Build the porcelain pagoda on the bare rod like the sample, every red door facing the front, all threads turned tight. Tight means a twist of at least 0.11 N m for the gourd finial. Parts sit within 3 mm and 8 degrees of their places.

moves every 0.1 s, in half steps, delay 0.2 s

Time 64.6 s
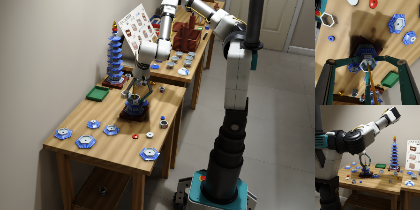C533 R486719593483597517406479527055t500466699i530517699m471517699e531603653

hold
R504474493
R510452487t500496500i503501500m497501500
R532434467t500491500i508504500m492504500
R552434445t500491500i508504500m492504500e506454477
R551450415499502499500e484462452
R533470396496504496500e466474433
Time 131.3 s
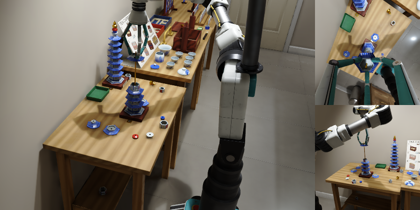C533 R486667595497599489596500471039t500473700i519510699m473514700e573604636

R504614502490500504500e519556517
R504610502e512548513
R503590500e505536509
R503564500e503526506
R501536499e503512503
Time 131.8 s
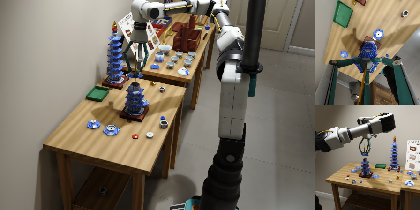C533 R486688595495598482596500471039t500473700i519509699m473514700e576614639

Rt500506499i497497499m506495499e501508501
Rt500502500i499499500m502498500
Rt500499500i501500500m500501500
Ri501501500m499500500
Rt500498500i502501500m499500500
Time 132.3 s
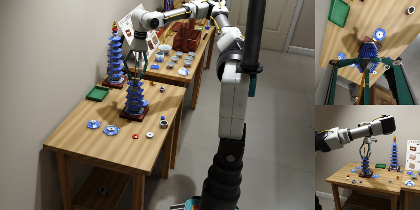C533 R486695595494598482596500471042t500472700i519510699m471515700e576616639

Rt500498500i503501500m498501500
Rt500495499i507504500m496503499
Rt500494499i509506500
Rt500496500m499502499
Ri504503500m502500500
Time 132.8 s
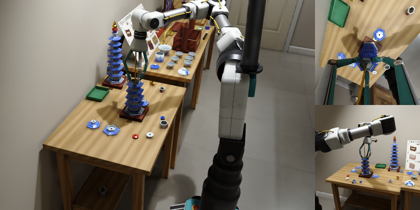C533 R486695595494598482596500471052t500467699i525513699m468517700e576616639

hold
hold
R508474514i500501500
R515452536500502500500t500503500i498499500m502499500
R525438567501508499500t500505500i496498500m504498500
R536440587500518494500t500505500m504498500
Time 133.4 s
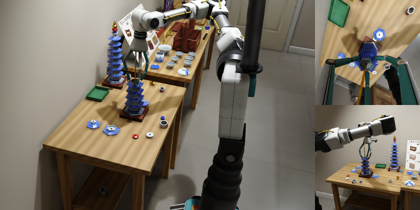C533 R487692598494598482596500471056t500466700i530517699m470517699e578616639

R542466576499540490500t500504500i496498500m504498500
R546492550499562484500t500505499i495497499m506497499e544522505
R546518525500580480500t500501500i499500500m502499500e534520504
R542528509502586479500e527514502
R541534502503590477500i501501501
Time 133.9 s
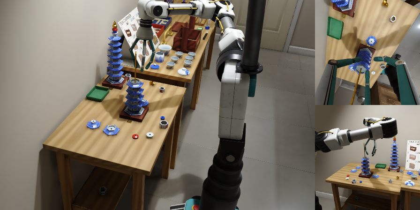C533 R494686611496598483586495449041t500473699i524513699m477513699e588620641

R540534501502590479500
R541536499503590480500
R540536501503590480500
R540536498506590480500
R538534497506590480500
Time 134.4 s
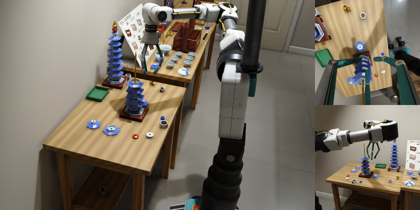C533 R502693612500599485537486408044t500472700i525515700m476514699e593624641

R537528489507590482500
R533522482507592482500
R530516474507592482500
R528512465509592483500
R525508457509590483500
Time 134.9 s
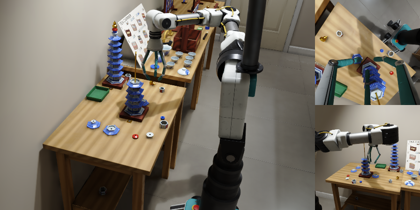C533 R510700611505599488474490404044t500472700i525514700m476514699e596628641

R524504452510590485500
R521500450510590485500
R519500448510592485500
R518502447513592485500
R517508445513592485500e479484498
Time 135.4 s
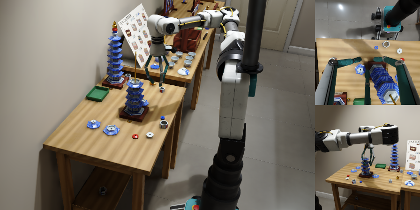C533 R515701602509599490421501439044t500472700i525514700m476514699e594627641

R514512448514590486500e475482499
R512516449514590486500e475482499
R514520451516590488500e470484498
R512524452516592488500
R511526451517592489500e466500499
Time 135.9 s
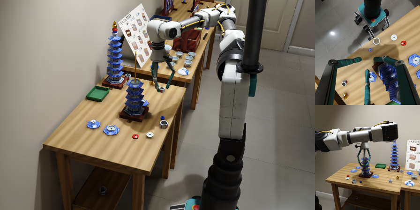C533 R518704592514599492401514499044t500472700i525514700m476514699e587623641

R510528452517592489500
R510530452517590489500
R509530455519586490500
R508522465514568492500
R506514475510548496500
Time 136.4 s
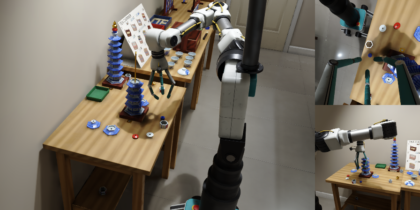C533 R520711582518598495425518564044t500472700i525514700m476514699e578622640

R503508483506532497500e489494497
R503506486506524497500e492488497
R500506480504518499500e479460490
R500508477503516497500e465412475
R502504487504518499500e467376463
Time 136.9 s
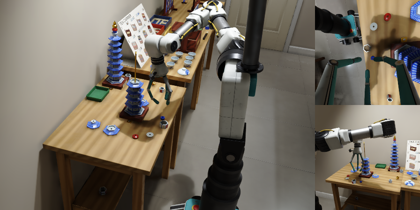C533 R521713579520598495444516582044t500472700i525514700m476514699e573619639

R504502496506522497500e475394466
R506502497507524499500
R503512486511542495500
R503522472516560493500
R504528466517564492500
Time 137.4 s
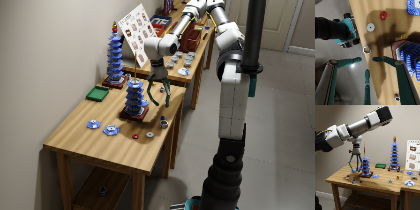C533 R521715576521598495457513589044t500472700i525514700m476514699e566601633

R503520475513544496500
hold
R503500494503508500500
hold
hold
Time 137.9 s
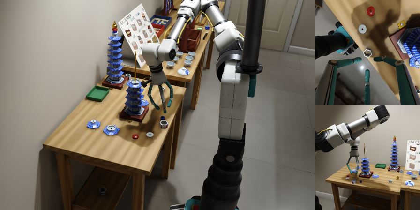C533 R522719572523597497487506599044t500472700i525514700m476514699e559599630

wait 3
R499498496
R497498494 B499498500
R493498490 B497496500
R492498489e483496491 B496494500
R489498486e478494488 B496493500
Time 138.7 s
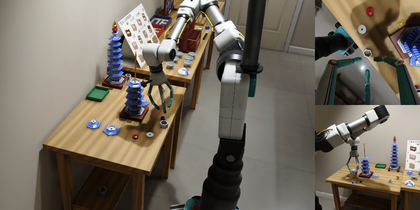C533 R522719572524597497488506599044t500472700i525514700m476514699e559599631

R485498481e476490487 B495492500
R482498478 B494490500
R479498476 B494489500
R475498474 B494489500
R474498473 B493488500
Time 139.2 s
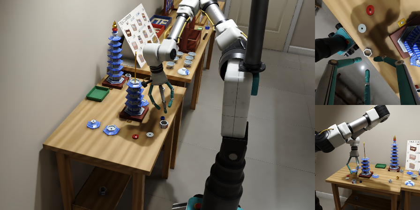C533 R522719573524597497488506599044t500472700i525514700m476514699e557597631

R472498468 B492487500
R472498468 B492486500
R472498468 B492486500
R471498467 B491486500
R471498467 B491487500
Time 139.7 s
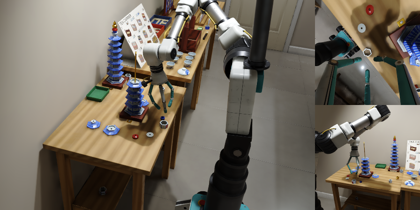C533 R522719573524597497487506599044t500472700i525514700m476514699e555596633

R472498465 B492487500
R472498468 B493487500
R472498471 B493487500
R477496473 B493488500
R478498474 B494490500
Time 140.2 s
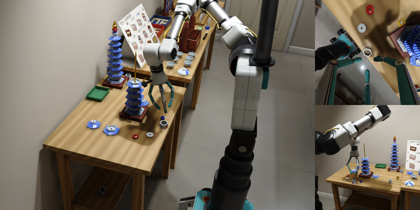C533 R522719573524597497488506599044t500472700i525514700m476514699e553596634

R481498477 B495491500
R482498478e482496484 B495492500
R485498481e486496488 B496494500
R490498484 B497495500
R492498489
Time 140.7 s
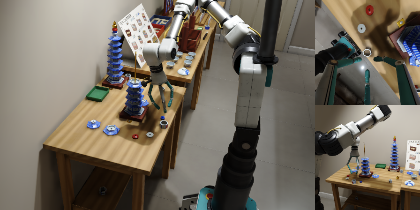C533 R522719573524597497488506599044t500472700i525514700m476514699e552595633

B499498500
R499498496
hold
hold
R503504494501486501500e497520508
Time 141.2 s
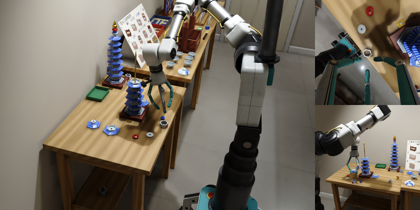C533 R522719572524597497488506599044t500472700i525514700m476514699e551595633

R504510490501468504500e493540515
R507518487503450506500e484558515
R506522483506436506500e473556504
R507526482507428504500e464538485
R506528480506424503500e457522467
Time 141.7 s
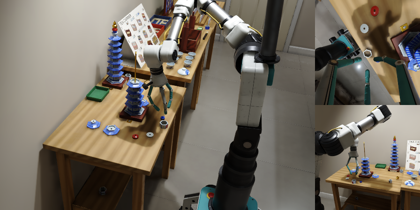C533 R522721572522598502470505595044t500472700i525514700m476514699e549602634

R506530480507422502500e457514464
R509534480507426499500e456520462
R507550485506444497500e462554481
R504564490504464499500e470572495
R503564494e481578507
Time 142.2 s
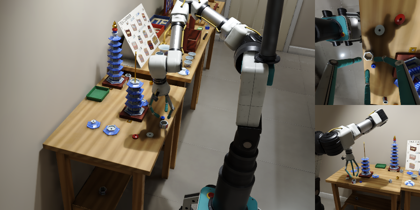C533 R523727569516597517426500567044t500472700i525514700m476514699e539607627

R501552499t500503500i497498500m502499500e490566507
R503530497t500505500i495497500m504498500e498542510
R503514497t500505500m504498500e501524507
Rt500505500i495497500m504498500
Rt500501500i499499500m501499500
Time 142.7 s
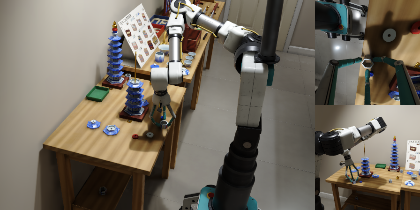C533 R523738569514597520419500558036t500476700i521512700m479512699e536619628

Rt500505498i494496498m507496498
Rt500509497i489493496m512493496
Rt500511497i486492495m515492495
hold
hold
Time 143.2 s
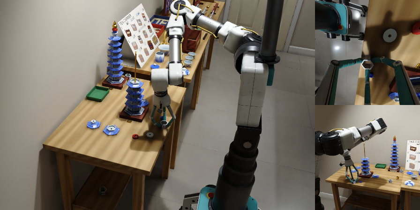C533 R523739569514597520419500558033t500478699i519511699m480512699e536619628

hold
hold
R500498500
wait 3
R500480497
R500458497
R497426500
R496402501500496500500
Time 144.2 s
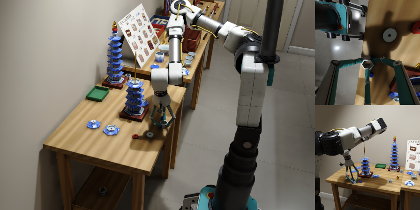C533 R523737569514597520419500558032t500478699i519511699m480512699e537618629

R486382508501494499500e538424514
R479370512501490499500e544418514
R471364516501488499500e548418512
R466360519500484500500
R464360520500484500500
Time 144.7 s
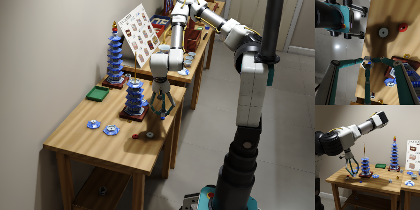C533 R520716571513597520417500555032t500478699i519511699m480512699e545603631

R463358522501484499500
R463358522501484499500
R461358520501484499500e541448502
R461358520501484499500e537450498
R463358522501484499500e534454495
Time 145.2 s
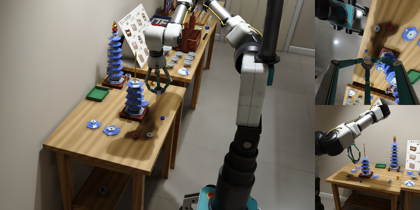C533 R512688576511597521411500546032t500478699i519511699m480512699e554591633

R463358522501484499500e528458492
R461360523501484499500e524462491
R457364525501484499500e517466486
R448376530503484500500e507474485
R431412541501488501500e492492486
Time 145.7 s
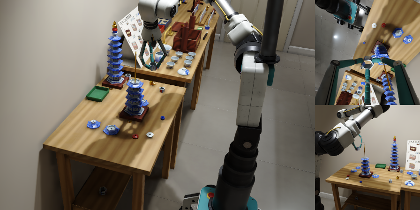C533 R504660581509597523406500535032t500478699i519511699m480512699e560581631

R415450551501492501500e478508488
R418486551e470520492
R431504541e472520494
R457508525503498500500
hold
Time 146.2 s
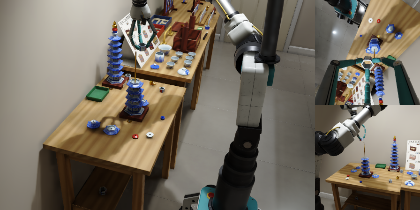C533 R488647591508597523404501529032t500478699i519511699m480512699e557582628

hold
hold
hold
hold
hold
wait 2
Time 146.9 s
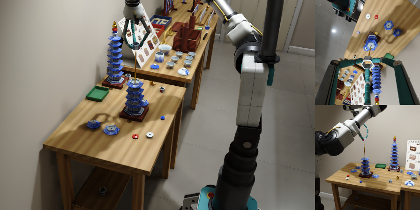C533 R485647593507597524404500528032t500478699i519511699m480512699e555582627

hold
R504514496497502503500
R506534494494502503500
R506570497
R503598497
R503620497m513491495e484548521
R502630496
R503632497
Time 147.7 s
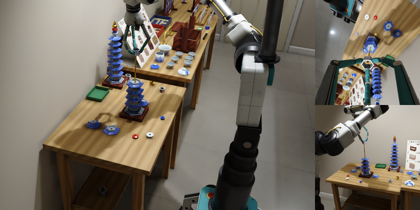C533 R485662593506597522404500529032t500478699i519511699m480511699e554589631

R504630496
R503610497
R503586497e486538508
R503558497
R503536497
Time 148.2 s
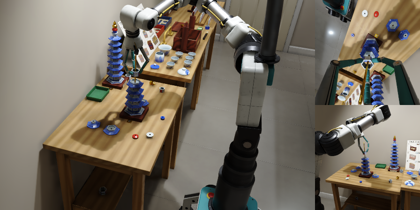C533 R485687593507597522404500529032t500478699i519511699m480511699e550599634

R502520496
Rt500507498i490495497m510494497
Rt500502499i497498499m504498499
Rt500499500i501500500m500501500
Rt500499500i501500500m499500500
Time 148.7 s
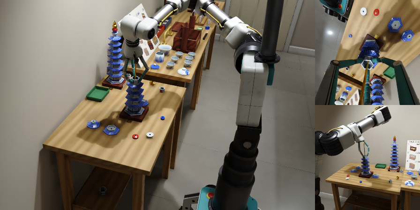C533 R485692592506597522404500529033t500478699i519512699m480511699e549601634

R501498499t500498500i502501500m499501500
Rt500498500i502501500m499501500
Rt500497500i502501500m498501500
Ri502501500
Ri502501500
Rt500499500
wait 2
R500474492m500501500
R498450483t500499500i501500500m499501500
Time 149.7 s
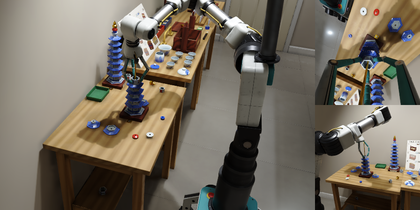C533 R485692593506597522404500529043t500472699i524514699m476513699e549601634

R488432450
R479434420500502500500e466466447
R464468399497520506500e449476432
R453508396494540511500
R448556408491560514500
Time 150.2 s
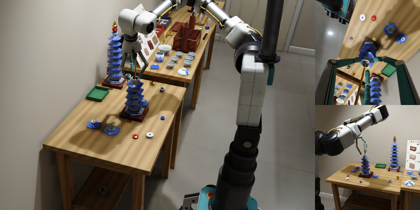C533 R482682583506598521405499531045t500471699i525514699m475514699e545595627

R446588424488572517500
R448606437485578517500
R447612442485582517500e454556469
R447614442486582514500
R449616444484580512500
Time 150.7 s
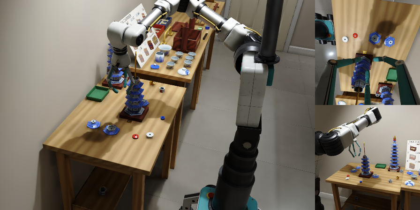C533 R470698566504599511431495572045t500471699i525514699m475514699e534603618

R454614450486574511500
R463610458489562508500
R474596470491544505500e475560480
R485578481e482548484
R493548490497512503500e490526490
